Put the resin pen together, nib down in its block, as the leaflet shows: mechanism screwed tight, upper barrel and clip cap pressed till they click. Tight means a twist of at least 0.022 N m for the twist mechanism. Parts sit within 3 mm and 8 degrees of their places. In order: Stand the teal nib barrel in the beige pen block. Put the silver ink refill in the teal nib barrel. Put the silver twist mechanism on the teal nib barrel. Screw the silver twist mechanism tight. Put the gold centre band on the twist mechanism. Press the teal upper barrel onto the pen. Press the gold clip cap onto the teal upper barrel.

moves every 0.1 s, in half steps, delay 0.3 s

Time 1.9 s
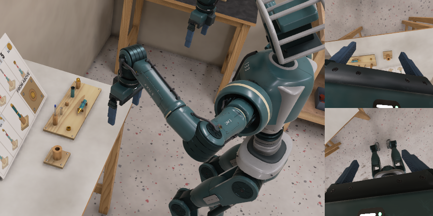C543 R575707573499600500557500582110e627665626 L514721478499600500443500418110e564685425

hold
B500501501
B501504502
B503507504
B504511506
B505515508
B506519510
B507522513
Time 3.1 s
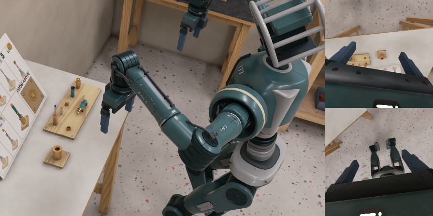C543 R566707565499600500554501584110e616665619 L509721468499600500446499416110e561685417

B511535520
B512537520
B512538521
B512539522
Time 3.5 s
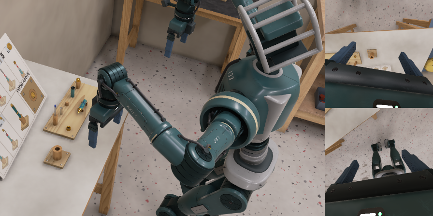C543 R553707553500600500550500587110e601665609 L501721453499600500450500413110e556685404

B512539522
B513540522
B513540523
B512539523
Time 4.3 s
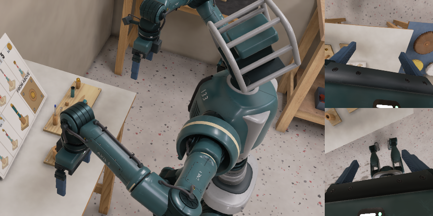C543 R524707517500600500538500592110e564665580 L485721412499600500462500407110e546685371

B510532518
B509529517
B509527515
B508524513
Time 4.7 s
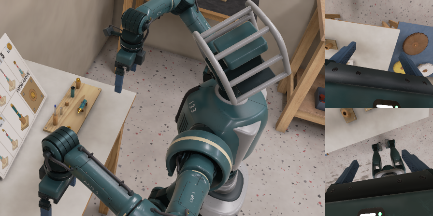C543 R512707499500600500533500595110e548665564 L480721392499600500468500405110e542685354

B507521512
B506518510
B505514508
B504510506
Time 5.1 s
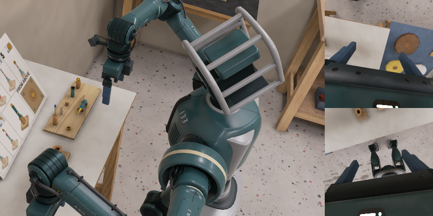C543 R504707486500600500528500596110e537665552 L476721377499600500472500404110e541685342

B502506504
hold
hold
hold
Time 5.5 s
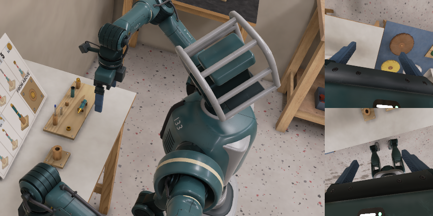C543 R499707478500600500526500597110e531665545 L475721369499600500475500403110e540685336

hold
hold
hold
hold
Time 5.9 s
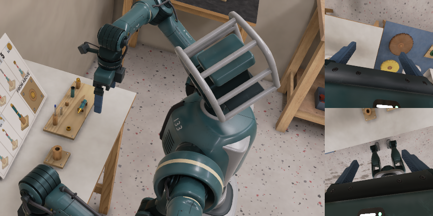C543 R499707478500600500526500597110e530665545 L475721368499600500475500403110e540685335

hold
L498506502504496500500
L496516504510490498500
L492526508518484496500
L490536514526476493500
L486548522534470491500
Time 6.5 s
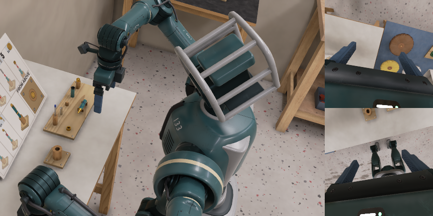C543 R499707478500600500526500597110e530665545 L475722368499600502477501403110e540685335

L483556532538466487500
L479562544542462481500e476584494
L475564558546460475500
L473566575547460469500e466596509
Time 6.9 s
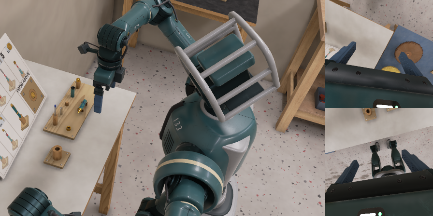C543 R499707478500600500526500597110e530665545 L472730372502597522495522403110e538694333

L472564591549460461500e462596519
L470556607547464457500e455596531
L472550617543470453500e451592541
L476542626539474447500e447586551
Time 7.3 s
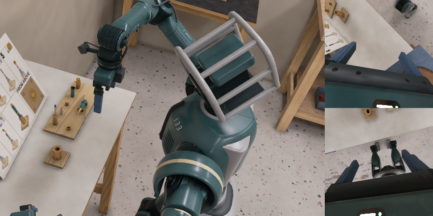C543 R499707478500600500526500597110e530665545 L467744385509583555530551419110e533713333

L483532632535480445500e447578559
L487522634529486447500e449566563
L493514632523490450500e451556567
L498506626517494452500e455548567
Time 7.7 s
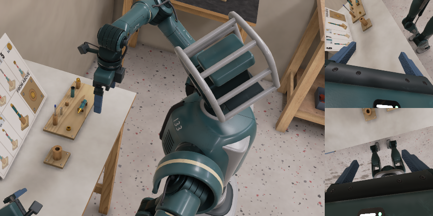C543 R499707478500600500526500597110e530665545 L461754410520556580565554446110e522733341

L504500616513498458500e461538563
L508496600509500464500e467528557
L510494582507502470500e475518547
L509496564506502476500
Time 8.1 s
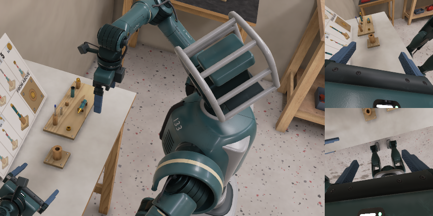C543 R499707478500600500526500597110e530665545 L460756438532532589584534458110e511746356

L507496542502502484500
L502498520
hold
hold
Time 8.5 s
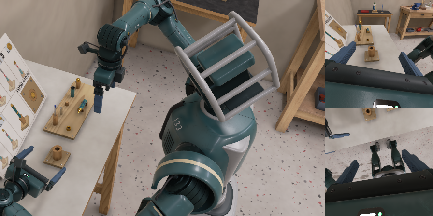C543 R499707478500600500526500597110e530665545 L462755455539520590589518457110e505750366

R498510514496514498460 L500500500
R495520530492530496460
R491530550490536494460
R487538560490536494460
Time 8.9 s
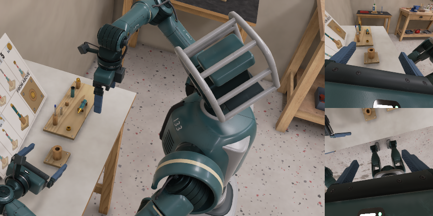C543 R499707478500600499526501596109e530665545 L462755456540520590589516457110e504751368

R485544568490536494460
R485546570490536494462e527530561
R485546572490536492500
R485546570492536492500
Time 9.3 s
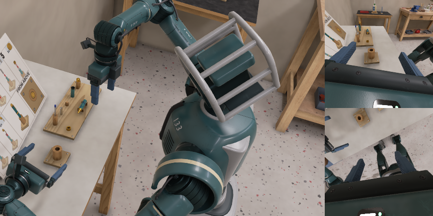C543 R497714488502600492551506586073e533670555 L462755456539520590589516457110e504751368

R485544570492536494500
R485546570492536496500
R485546570490536494500
R483546568490536494500
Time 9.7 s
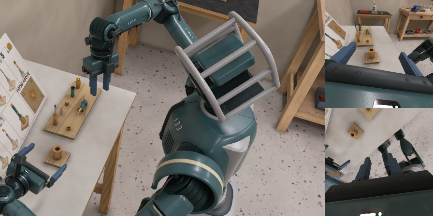C543 R494724504505599484572508569040e539677568 L462755456539520590589516457110e504751368

R481546570492536494500e535530535
R483548570492534494500e533526529
R483548570492534494500
R483548568492536494500
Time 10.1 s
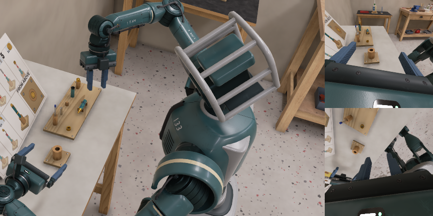C543 R490734518503597475588509547040e546686578 L462755456539520590589516457110e504751368

R483550568490538494500
R483550566490536496500
R483550566492534496500
R483552566492536494500
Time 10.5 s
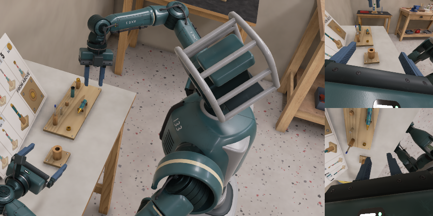C543 R486744533500595468597507522040e552692584 L462755456539520590589516457110e504751368

R483550558492536494500
R485548548492534494500
R489538532492528496500
R490528518494522498500
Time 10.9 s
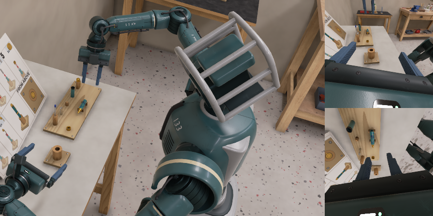C543 R482755547495592462600504495040e557699587 L462755456539520590589516457110e504751368

R494516508498512498500
hold
hold
hold
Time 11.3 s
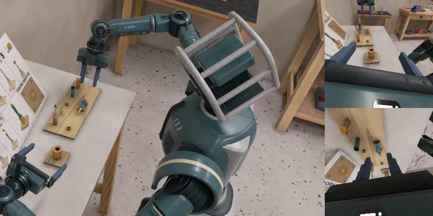C543 R480762553490591459597500476040e559703589 L462755456539520590589516457110e504751368

R498520490500500500488e496500498
R494544480500498500500e486504494
R491564470
R489570466
R493562470
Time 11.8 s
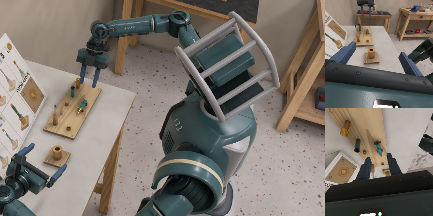C543 R480764553490591459597500476037e558703588 L462755456539520590589516457110e504751368

R496548478
R498530486
R498516492500500502500
hold
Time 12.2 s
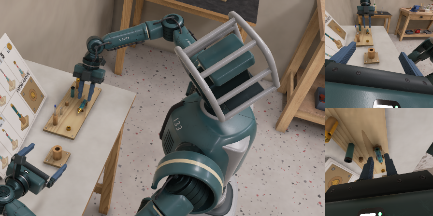C543 R478777546491591459597499477028e553707586 L462755456539520590589516457110e504751368

R500502500
hold
R500500500500500500472
R500500500
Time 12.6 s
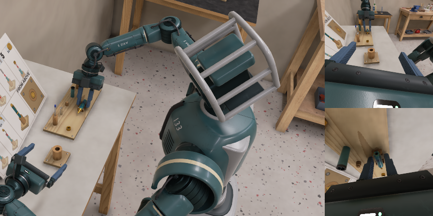C543 R477782544490591459597500477028e551709586 L462755456539520590589516457110e504751368

hold
hold
hold
hold
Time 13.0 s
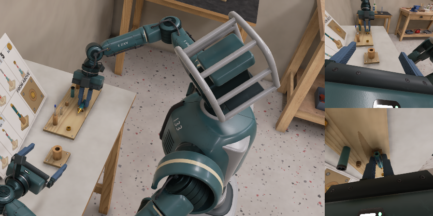C543 R477782544490591459597500477014e551709586 L462755456539520590589516457110e504751368

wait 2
R500490500 L500502500502498498460
R500478500502500500500 L498506502502498496460
R500464498512492506500 L498510504504496496460
R502458494522484512500 L498512506504496496460
R502456484528480513500 L498512504502496496460
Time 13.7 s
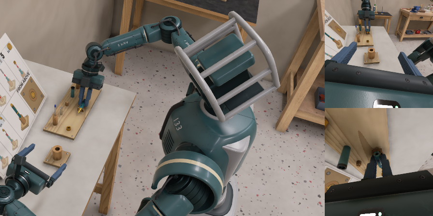C543 R477781545490591459597500477013e552709586 L462756456539519590589516458102e504751368

R499456474530478513500 L498512504502498496460
R497462464530478513500e480454482 L498512506502498496463
R495468458530478513500e476454478 L498514508502496496500
R493474452530478513500e467462473 L498514508502496496500
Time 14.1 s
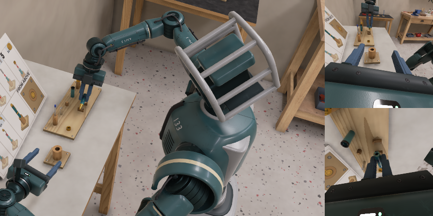C543 R478772542486595473599511489013e552703586 L461758457537516591591514461066e505753368

R491478450530478513500 L498514506504496496500
R491482450530480513500 L498512506504496496500
R491482448530480515500 L498512508502496496500
R491484448530478515500 L498512508502496496500
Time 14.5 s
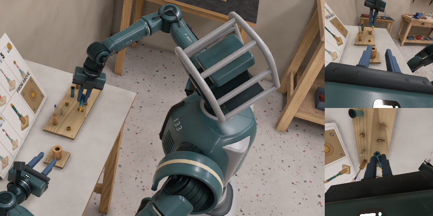C543 R477765533479598492597521508013e547694581 L461761459536513592592512463033e506755370

R489486448530478513500 L500512508502496496500
R487488448528480513500 L498512508502496496500
R487488446528480515500 L498510510502498496500
R489490446530478515500 L500510510502498496500
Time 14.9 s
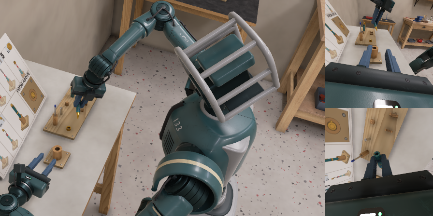C543 R475762522468594511592528529013e538688573 L460763460533510594593510466033e507757371

R489492446530478513500 L500510510502496496500
R487492444530480513500 L500510510504496496500
R485492444530480513500e462482419 L500510512504496496500
R485494444530478515500e466484417 L500510512502496496500
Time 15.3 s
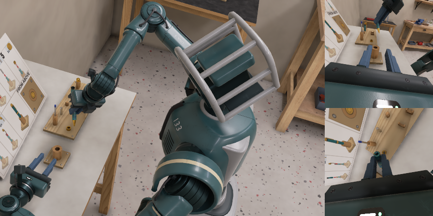C543 R472760511456586525583528549013e529683560 L460766462532508595594507468033e508759372

R485494444530478515500 L500510512502496496500
R485496444528478513500 L502510512502496496500
R485498444528478513500 L502508514502496494500
R485500442530478513500 L502506514
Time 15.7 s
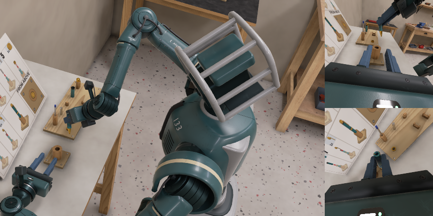C543 R469758499443574535571523566013e521680543 L460768465529505596595505471033e509760374

R485502444530480515500 L502506512502498496500
R485506452530480515500e485528436 L500506510504496496500
R485506464528478513500e483544464 L500504508504496496500
R490506478524482512500e486542486 L500502508
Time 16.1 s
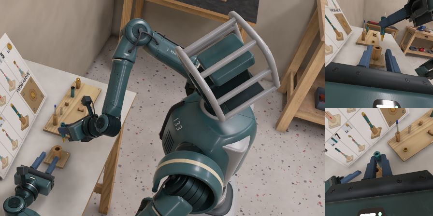C543 R466758487430559540558514580013e516680526 L461769468527503596596503473033e510762375

R494504490518488510500e492524488 L502500506500498498500
L502500502500498498500
R498500500502498502500
hold
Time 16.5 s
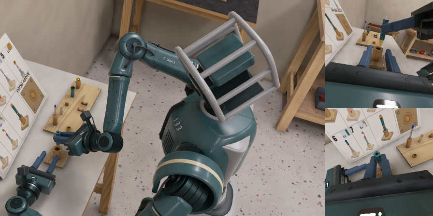C543 R463759481420544540546502589013e513687517 L461770469525500597597501475033e510764376

hold
R500500500
R500504502
R498508504
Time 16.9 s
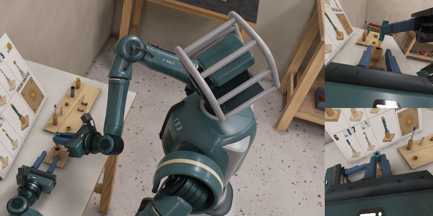C543 R463759481419542540544501590013e513688515 L461770469524500597597500476033e511764376

R498512504
R500512502
R500512500
R500512500
R500512500
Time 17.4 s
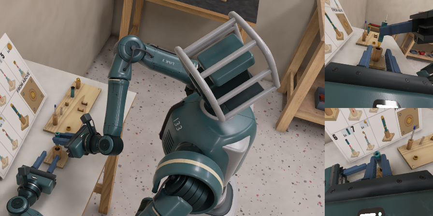C543 R463761481419542540544501590013e513689516 L461770469524500597597500476033e511764376

R500512500e496516502
R500512498e496518504
R500512500e496518504
R500510500e496518506
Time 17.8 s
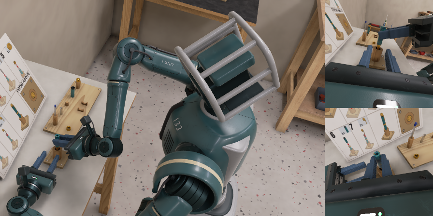C543 R463763481419542540544501590013e512691515 L461770469524500597597500476033e511764376

R500510500e496518506
R502512500e496518504
R500512500e498512500
R500512500
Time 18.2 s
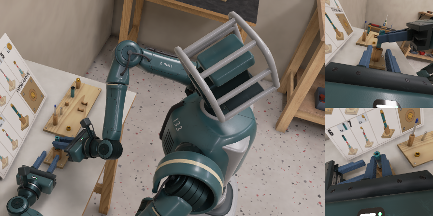C543 R463766481419542540544500590013e511695516 L461770469524500597597500476033e511764376

R500512500
R500510500
R500512500
R500512500
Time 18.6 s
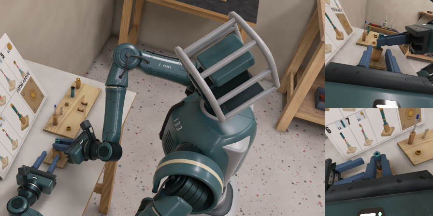C543 R463768481419542540544500590013e511698516 L461770469524500597597500476033e511764376

R500510500
hold
R500502500
hold
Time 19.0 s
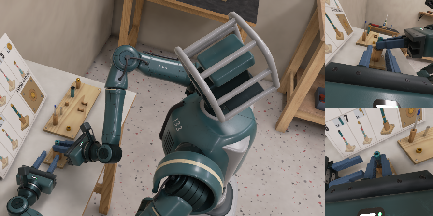C543 R463771481419542540544501590013e510699516 L461770469524500597597500476033e511764376

hold
R500500500500500500513
hold
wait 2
R502498500
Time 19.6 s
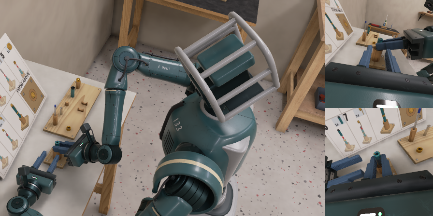C543 R463771481419542540544501590014e510700516 L461770469524500597597500476033e511764376

R506490498
R510478496
R514464492
R516456494500500496500
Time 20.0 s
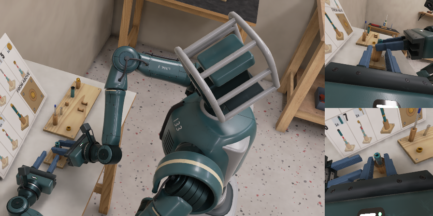C543 R463771481419542540544500590026e510700516 L461770469524500597597500476033e511764376

R510454506496498484500
R500456520489496472500
R491464534487494466500
R487474544487492466500
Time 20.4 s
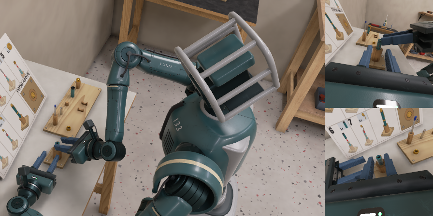C543 R466765480419543540544500590026e511695516 L461770469524500597597500476033e511764376

R487482550487494466500
R487488554487494466500
R485492554487494466500
R485494554487494466500
